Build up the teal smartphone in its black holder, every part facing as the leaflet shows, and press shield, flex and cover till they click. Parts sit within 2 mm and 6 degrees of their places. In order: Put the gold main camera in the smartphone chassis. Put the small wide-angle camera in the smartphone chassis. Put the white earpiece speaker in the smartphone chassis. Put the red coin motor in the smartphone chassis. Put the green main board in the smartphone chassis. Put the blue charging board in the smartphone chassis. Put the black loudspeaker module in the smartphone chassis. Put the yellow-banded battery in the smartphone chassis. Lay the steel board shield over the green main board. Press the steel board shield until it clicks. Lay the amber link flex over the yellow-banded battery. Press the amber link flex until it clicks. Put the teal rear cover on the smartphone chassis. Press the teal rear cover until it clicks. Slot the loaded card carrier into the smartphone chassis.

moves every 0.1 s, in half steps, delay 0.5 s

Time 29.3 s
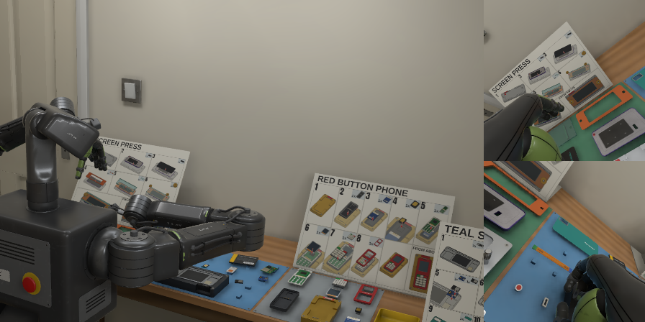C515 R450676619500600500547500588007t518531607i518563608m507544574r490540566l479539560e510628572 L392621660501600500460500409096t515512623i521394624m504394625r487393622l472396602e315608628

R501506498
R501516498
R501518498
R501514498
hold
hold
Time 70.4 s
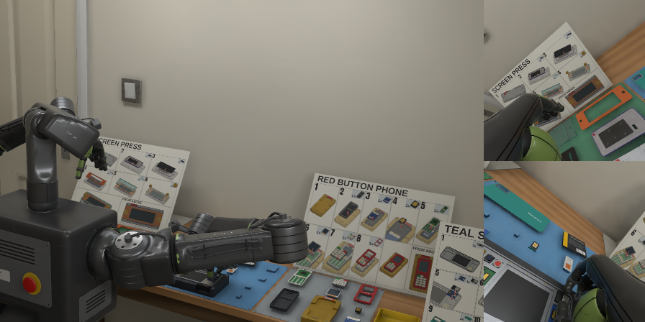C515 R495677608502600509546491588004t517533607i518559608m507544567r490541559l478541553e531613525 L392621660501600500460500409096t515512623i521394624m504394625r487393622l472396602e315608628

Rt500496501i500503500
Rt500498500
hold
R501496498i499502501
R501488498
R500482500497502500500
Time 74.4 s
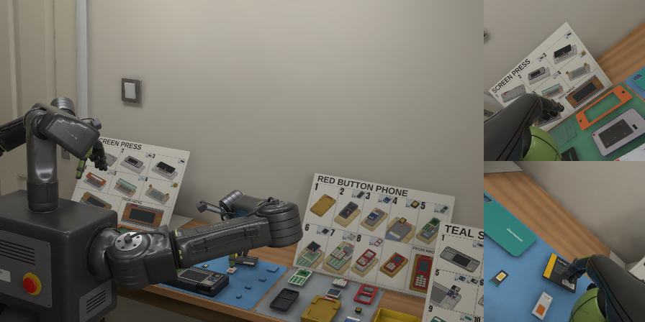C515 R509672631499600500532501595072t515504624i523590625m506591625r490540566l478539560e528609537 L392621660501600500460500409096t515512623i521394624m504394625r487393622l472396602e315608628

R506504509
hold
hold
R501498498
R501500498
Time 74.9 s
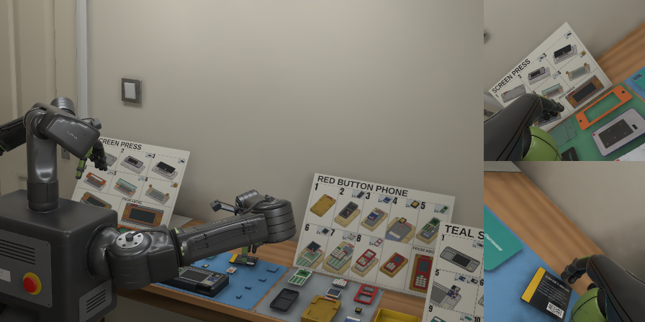C515 R516674643499600499524501597072t515503624i523590625m506591625r490540566l478539560e525611546 L392621660501600500460500409096t515512623i521394624m504394625r487393622l472396602e315608628

R498508499
R498514499
R498516499
R500512497
R500506497
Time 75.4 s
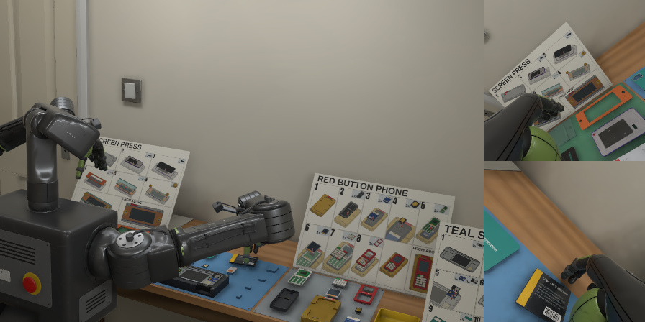C515 R517675644500600500523500597072t515503624i523590625m506591625r490540566l478539560e525612547 L392621660501600500460500409096t515512623i521394624m504394625r487393622l472396602e315608628

hold
hold
hold
Rt500506500i500494500m500495500
hold
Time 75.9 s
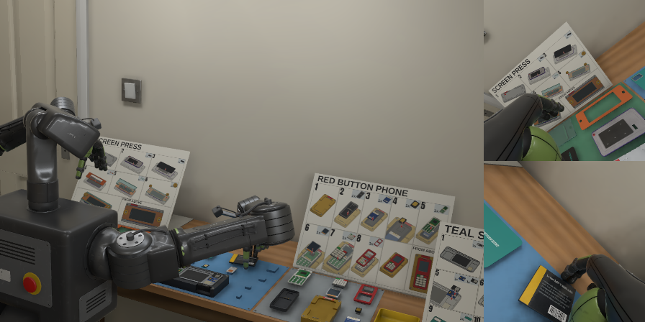C515 R517679644500600500523500597072t515503624i523590625m506591625r490540566l478539560e525613548 L392621660501600500460500409096t515512623i521394624m504394625r487393622l472396602e315608628

Rt500506500i500494500m500495500
Rt500505500i500495500m500495500
Rt500505500i501500500m500495500
Rt500500501m500495500
Rt500504500i500498500m500499500r500500499l501500499
Rt500510499i499495500m500497499r500500497l501501498
Rt501514499i499493500m500496499l501500497
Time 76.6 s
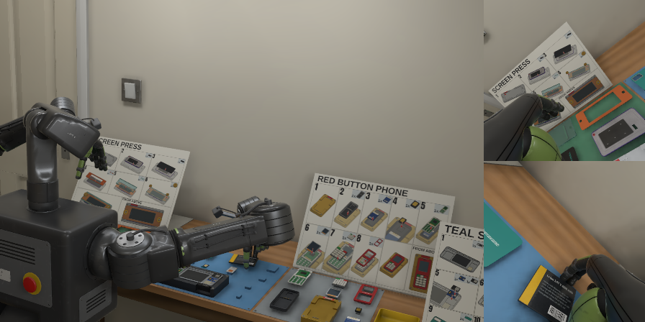C515 R517679644500600500523500597062t515509624i523584625m506586625r490540566l478539560e525613548 L392621660501600500460500409096t515512623i521394624m504394625r487393622l472396602e315608628

Rm500495499r500500497l501500497
R498492496i500493500m500494499r500500497
R495484494r500500497l500500497
R491478489r500500497
R484476481500502497500
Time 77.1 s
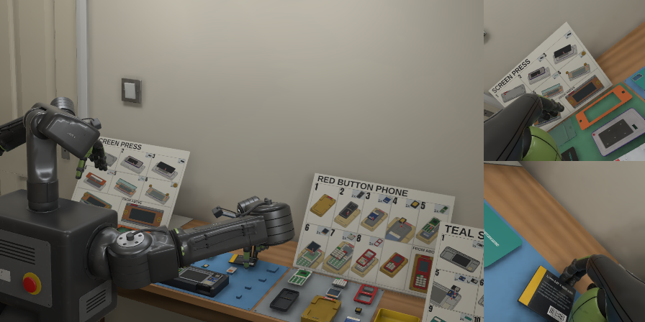C515 R517679644500600500523500597059t515510624i524583625m506584625r490540565l479539559e525613548 L392621660501600500460500409096t515512623i521394624m504394625r487393622l472396602e315608628

R477474474497504493500r500501497l500501498
R469476468497506493500
R462478460497506493500
R457480454496506492500r499501498l500501499e498476489
R451482448495508489500e496474492
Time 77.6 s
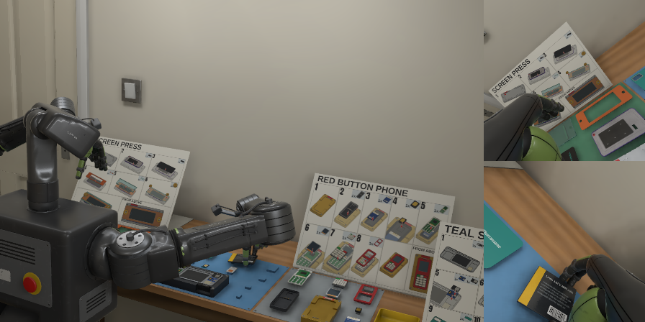C515 R516677643500600500523500597058t515511624i524583626m506583625r490540560l479539554e525612546 L392621660501600500460500409096t515512623i521394624m504394625r487393622l472396602e315608628

R446482442494508488500e495474494
R442484437493508490500r500502499l500501499e492472497
R439486434493508490500
R441492438493508490500
R448494446494508491500
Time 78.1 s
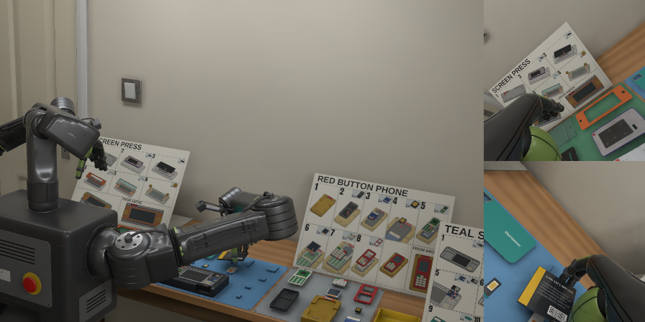C515 R508671634506600497528501596058t515511624i524583626m506583625r490541557l479540552e526607542 L392621660501600500460500409096t515512623i521394624m504394625r487393622l472396602e315608628

R454498450494508491500
R461500458495506494500
R469504468495504497500
R477508474495504497500
R486508482
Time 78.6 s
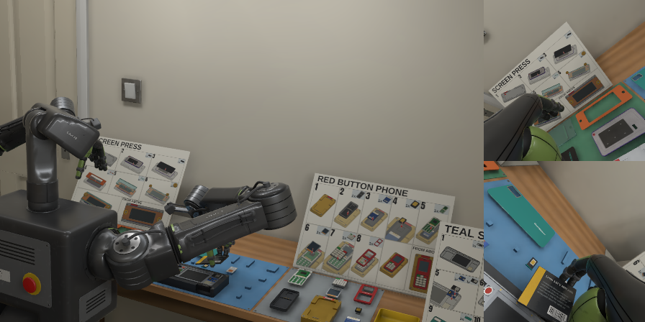C515 R492668617516598492536502593058t515511624i524583626m506583625r490543556l478542551e524600542 L392621660501600500460500409096t515512623i521394624m504394625r487393622l472396602e315608628

hold
hold
hold
R498500499502500504500
R500504497503500507500
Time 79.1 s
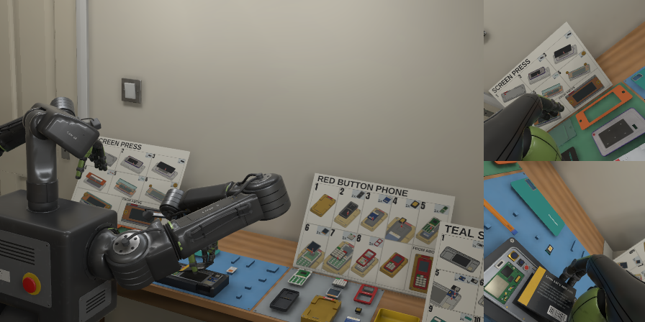C515 R483668608521597487541503591058t515511624i524583626m506583625r490543556l478542551e520597547 L392621660501600500460500409096t515512623i521394624m504394625r487393622l472396602e315608628

R500506497504500508500
R502506497503500507500
R501504498501498506500
R501502498502500504500
R500500500
hold
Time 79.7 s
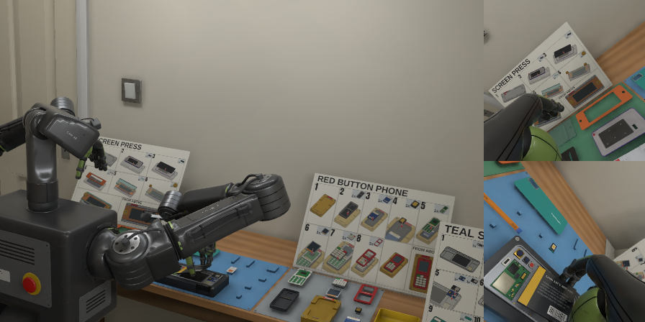C515 R482670607519597487542504591058t515511624i524583626m506583625r490543556l478542551e521598546 L392621660501600500460500409096t515512623i521394624m504394625r487393622l472396602e315608628

R500498500503498500500
R498498499504498498500
hold
hold
hold
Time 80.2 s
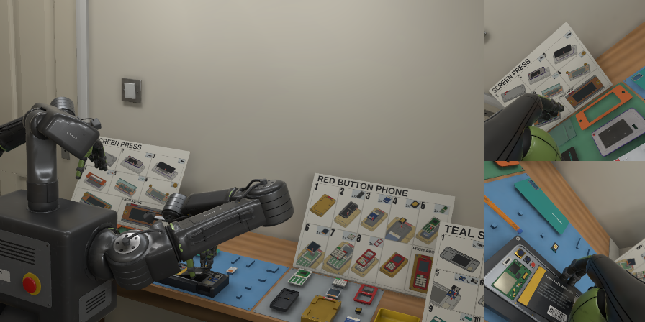C515 R482671606515598489541504591058t515511624i524583626m506583625r490543556l478542551e523600544 L392621660501600500460500409096t515512623i521394624m504394625r487393622l472396602e315608628

Rt500506500i500497500m500497500
Rt501500500i500500501m500499500
Rt500498500i500502500m500502500
Rt500496500i500504500m500504500
Rt500494500i500506499m500507500r500499502l500499501
Rm500505500r500497503l501497503
Rt500498500m500502500r500499505l500499504
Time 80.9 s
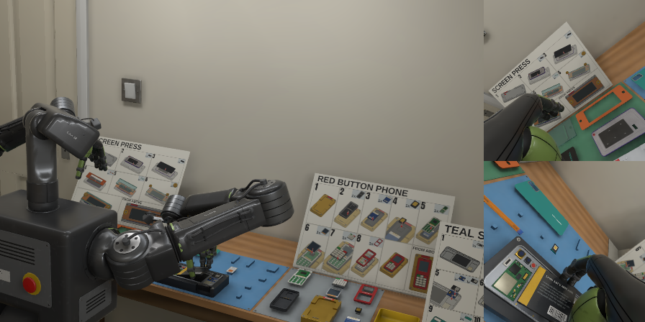C515 R482671607516598491541502591058t515511624i524583626m506583625r490543556l478542551e523600544 L392621660501600500460500409096t515512623i521394624m504394625r487393622l472396602e315608628

Rr500499504l500499503
R500496497503500502500l500501504
R501488498506500509500r500500502
R502486497508500516500r500500502l501500502
R505492493513500524500r500500502
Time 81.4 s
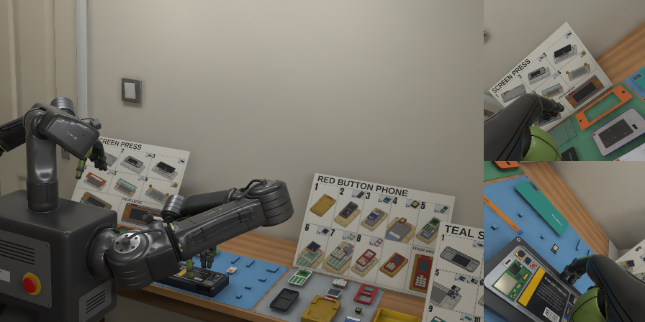C515 R482671607516598491541502591071t515504624i524590625m506590625r490542558l478540552e523600544 L392621660501600500460500409096t515512623i521394624m504394625r487393622l472396602e315608628

R503496495512500521500r500500502l500500501
R502498497r500500502l500500501
R501498498500500503500r500500502
hold
Rl501499501
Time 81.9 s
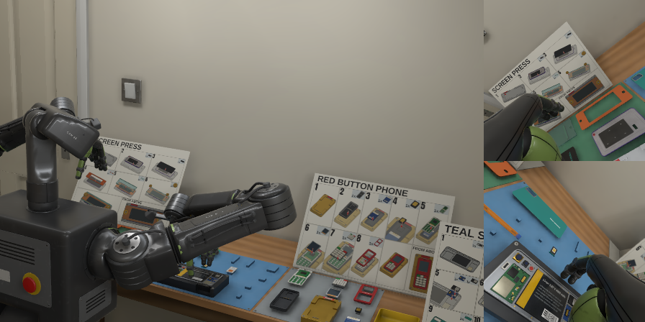C515 R482670607510599495541501591072t515504624i524590625m506590625r490541563l478540558e525601540 L392621660501600500460500409096t515512623i521394624m504394625r487393622l472396602e315608628

Ri499500500m500499500
Rt500496500i498504501m499488498
Rt500490500i495510500m499469483
Rt500487499i493513499m500458461
Rt500489498i494510498m501471456
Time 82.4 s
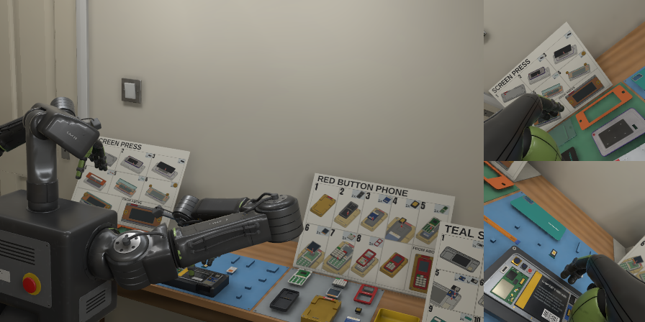C515 R482670607500600500540500591072t515504624i524590625m506590625r490541565l478540559e528605533 L392621660501600500460500409096t515512623i521394624m504394625r487393622l472396602e315608628

Rm501488471
hold
Ri499500500m500499496
hold
hold
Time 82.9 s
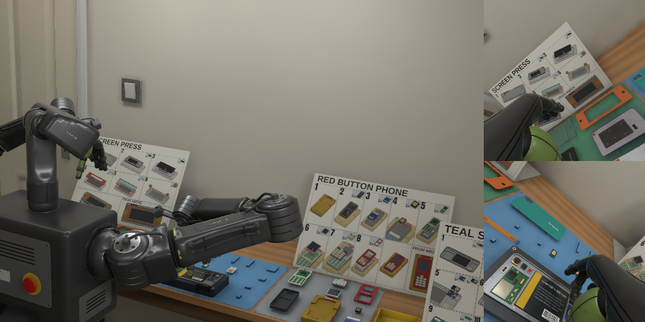C515 R482670607500600500540500591069t515492624i518603625m505549595r490541566l479539560e528605533 L392621660501600500460500409096t515512623i521394624m504394625r487393622l472396602e315608628

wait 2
R507492505500510500500t500504501i500498501e495488507
R513484512500518500500t500516501i500488502
R516486516500526500500t500517497
R517494514500534500500t500514493i500487497
R518498516500538500500t501512485i500489491
R519498518501538498500t501511486i501487482
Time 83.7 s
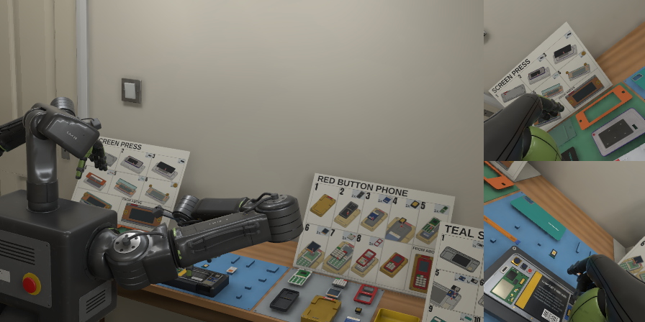C515 R482670607500600500540500591072t515488623i515606624m506544574r490541566l479539560e528605533 L392621660501600500460500409096t515512623i521394624m504394625r487393622l472396602e315608628

R517500517501536498500t501512491i501490486
R517504514500536500500t501511496i501490492
R517504514500536500500t500506499i501490499
R518504516500536500500i501495500e481492533
R518504516500536500500t500499500i501495500
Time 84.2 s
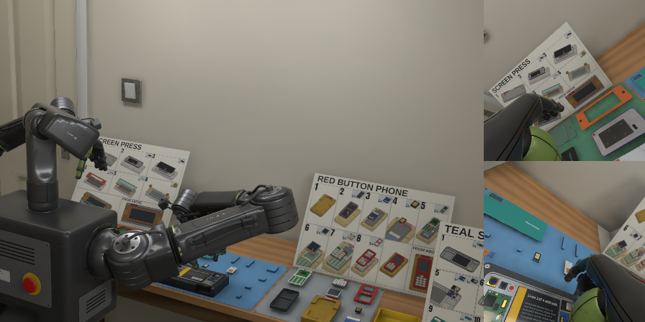C515 R486668610499600500560501580043t515508618i515589624m506543574r490541566l479539560e525602540 L392621660501600500460500409096t515512623i521394624m504394625r487393622l472396602e315608628

R518504516500538500500t500499500
R518506516500538500500t501503500i500498500
R517506514498536499500t500502500
R516506516500536497500t500502499i500497499m500500499r500500499l500500499
R516508516501536498500t500502500i500499500m500501500r500499500l499500500
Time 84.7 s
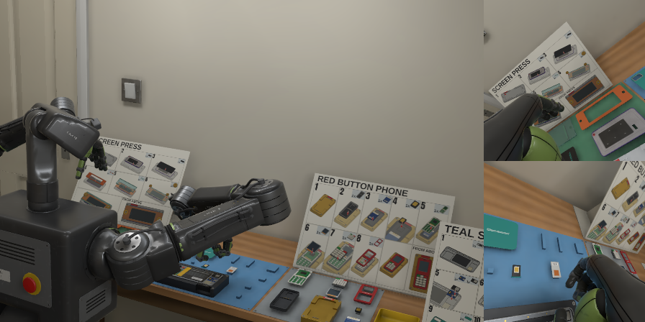C515 R492669616499600500586501551018t517524607i517570608m506543574r490541566l479539560e521600549 L392621660501600500460500409096t515512623i521394624m504394625r487393622l472396602e315608628

R517508514500536500500t500502499i500498499m500500499l500500499
R518508513500536500500t500501500i500501500m500500501r500500501l500500501
R517510514500536500500
R517512514500536500500
R515512513500536500500
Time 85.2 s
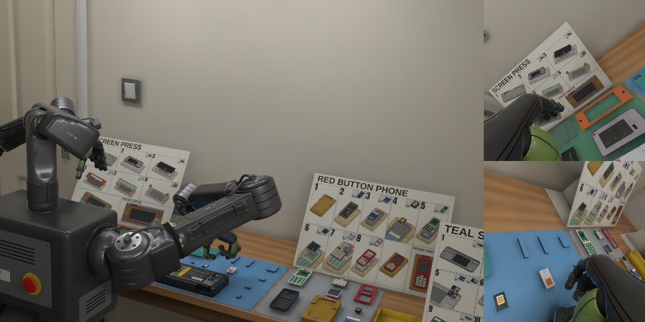C515 R497671620500600500598500518015t517525606i517567608m506543574r490541566l479539559e516601558 L392621660501600500460500409096t515512623i521394624m504394625r487393622l472396602e315608628

R513514512501536498500
R511516508501534498500
R508518506500528500500
R506510502500516500500
hold
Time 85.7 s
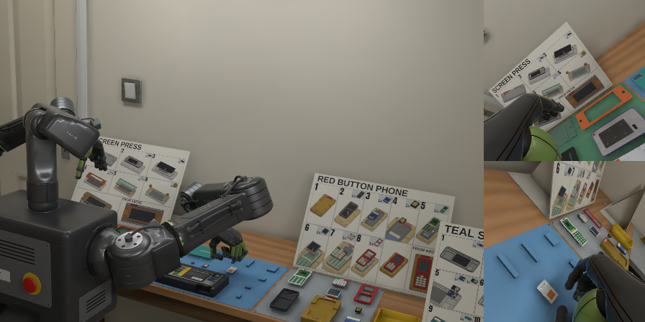C515 R501674625499600499599501483013t517527606i517567607m506544575r490540566l478539560e512605566 L392621660501600500460500409096t515512623i521394624m504394625r487393622l472396602e315608628

R501498498
hold
R501500498
R501508498
R501516498
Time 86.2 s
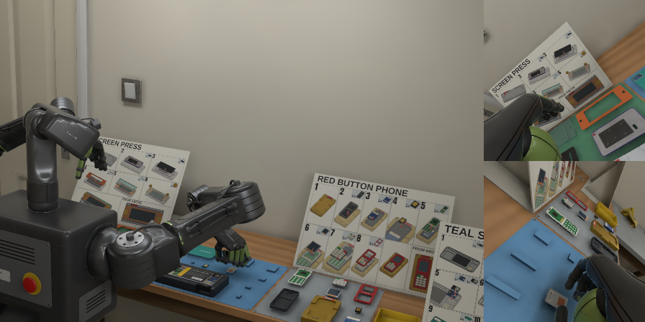C515 R504678627500600500590500457013t517527606i517567607m506544575r490540566l478539560e508610571 L392621660501600500460500409096t515512623i521394624m504394625r487393622l472396602e315608628

R501516498
R500512497
R500506497
R500502497500498500500
hold
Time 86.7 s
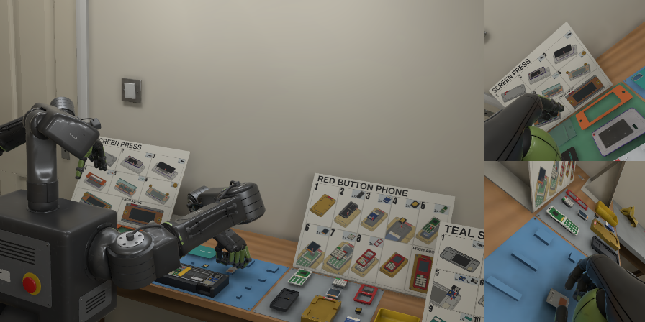C515 R504679627500600500590500457013t517527606i517567607m506544575r490540566l478539560e508610571 L392621660501600500460500409096t515512623i521394624m504394625r487393622l472396602e315608628

R501498498
Rt500505500i500495500
hold
Rt501504500i501495500
Ri501495500
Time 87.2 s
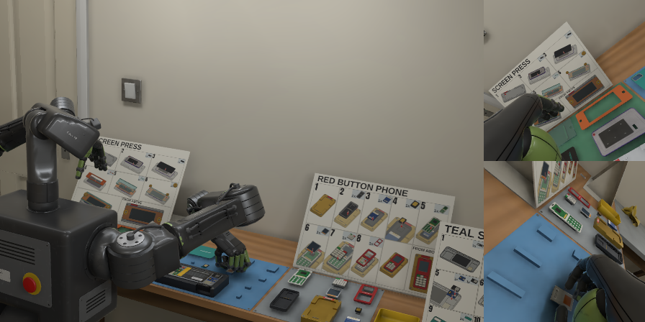C515 R504682627500600500591500458013t517527606i517567607m506544575r490540566l478539560e508612572 L392621660501600500460500409096t515512623i521394624m504394625r487393622l472396602e315608628

Rt500499499i500498499m500500499r500500499l501500499
Rt500501498i500497498m500500497r500500497l501500497
R500498497t500502498
R497490498t501504499i501497499m500500497r500500497l501500497
R492484494m500500497r500500497
R484482491t500503499i501496499m500500497r500500497l500500498
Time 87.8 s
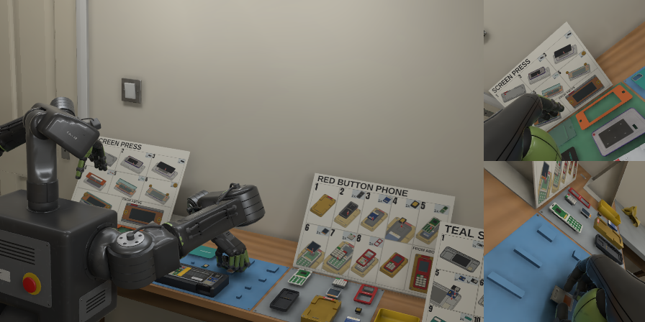C515 R504682627500600500591500458008t517531607i518563608m506544575r490540566l478539560e508612572 L392621660501600500460500409096t515512623i521394624m504394625r487393622l472396602e315608628

R477482488m500500497r500500497l500500498
R469480485e493484503
R461482482500502500500m500500497r500501498l500501498e487474505
R454484479e480468508
R447486477500502500500e480472508
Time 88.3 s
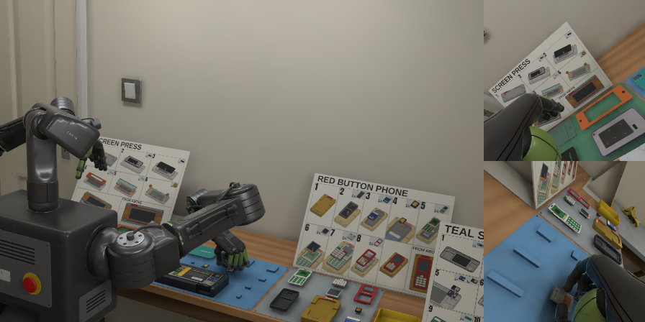C515 R503681627500600500591500458007t518531606i518562608m506544570r490540562l479539556e508611572 L392621660501600500460500409096t515512623i521394624m504394625r487393622l472396602e315608628

R443486474m500501499r499501499l500501499e476470510
R437488472e472470512
R435490471499502502500e472480515
R433492470
R438494473e472488515
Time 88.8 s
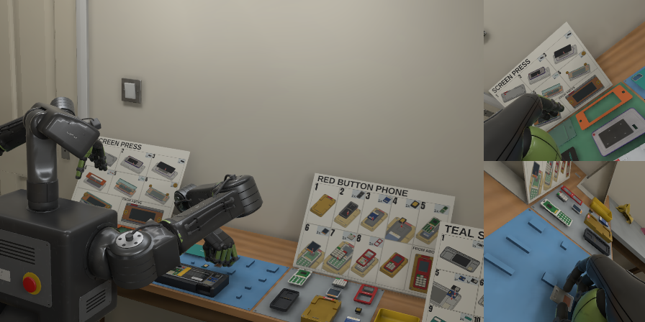C515 R494676624500600500590500457007t518531607i518562608m506544566r490541559l479540553e505605572 L392621660501600500460500409096t515512623i521394624m504394625r487393622l472396602e315608628

R446498476500502500500e463476513
R455500477e469482512
R460500481e477492511
R470504486
R479506488
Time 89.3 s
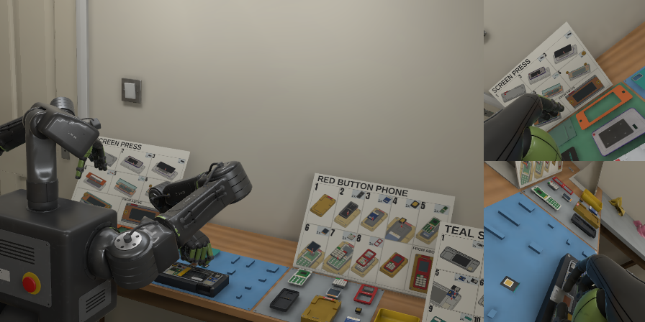C515 R476674617500600500590500456008t518531607i518562608m506545565r490541558l478541552e499599576 L392621660501600500460500409096t515512623i521394624m504394625r487393622l472396602e315608628

R489504492
hold
hold
hold
hold
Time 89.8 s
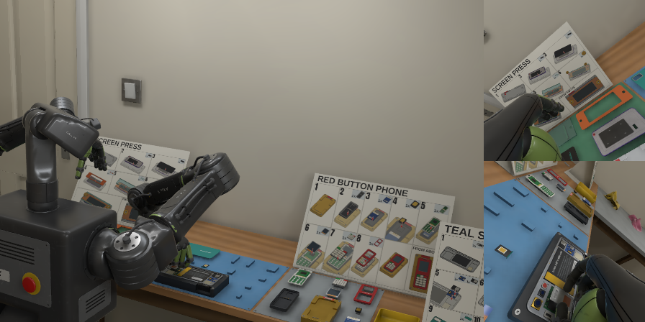C515 R464674612500600500589500455008t518531607i518562608m506545565r490541558l478541552e491595579 L392621660501600500460500409096t515512623i521394624m504394625r487393622l472396602e315608628

hold
R503498500
hold
R502498497
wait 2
R500502497
R500506497499498502500
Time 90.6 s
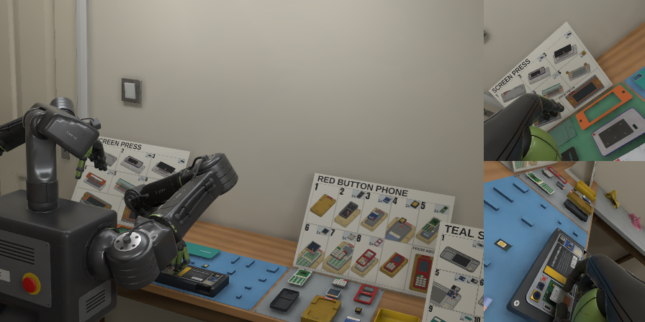C515 R462675611500600500589500455008t518531607i518562608m506545565r490541558l478541552e490596580 L392621660501600500460500409096t515512623i521394624m504394625r487393622l472396602e315608628

R500506497
R502504497498498499500
R502504497
R500502497500498500500
hold
hold
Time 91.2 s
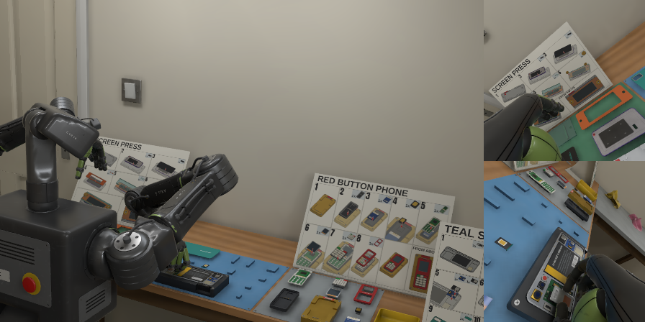C515 R462676611499600499590500456008t518531607i518562608m506545565r490541558l478541552e491596580 L392621660501600500460500409096t515512623i521394624m504394625r487393622l472396602e315608628

R501500498
hold
hold
hold
Rt500501499i500498499
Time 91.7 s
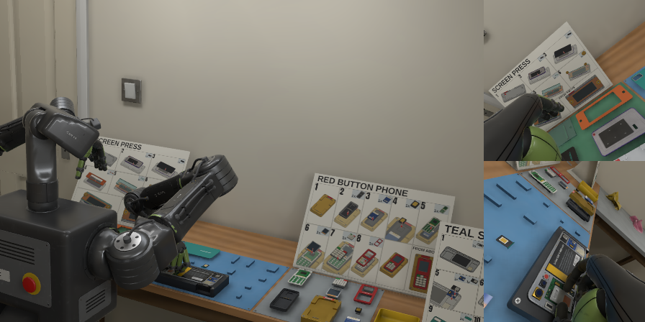C515 R462677611500600499590499457007t518531607i518562608m506545565r490541558l478541552e490597580 L392621660501600500460500409096t515512623i521394624m504394625r487393622l472396602e315608628

Rt501500500i500499500
Rt500498500i500502500
Rt500495501i500504500
Rt500496500
hold
Rt500498500i500501500
hold
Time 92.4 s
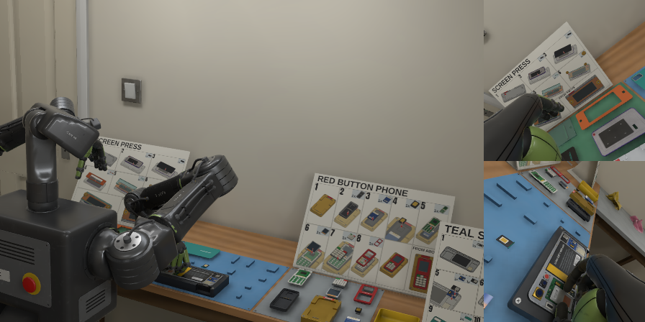C515 R462677611500600499590499457008t518531607i518562608m506545565r490541558l478541552e490597580 L392621660501600500460500409096t515512623i521394624m504394625r487393622l472396602e315608628

R500494497t499498501
R500488497
R501482498t499500500i500501500m500500502r500500502l500499501
R502478497t500501500i499501500m500499505r500498503l501498503
R502472497503500500500m500500506r501498504l501498503
R501470498t500501500m500500506r500498503l501498503
